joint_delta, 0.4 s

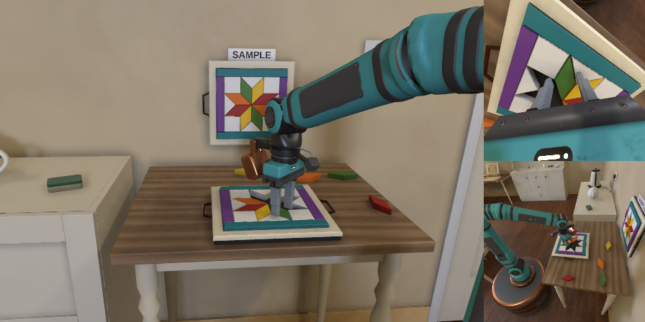R joints 1 -7 119 0 68 -27, 561 -6 45, 0 0 -100, -44 90 0, 45. Base. Camera -121 414 424, 86 -39 -31, -41 -91 1

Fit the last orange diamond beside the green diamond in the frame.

R505500481500520485509 B500500500
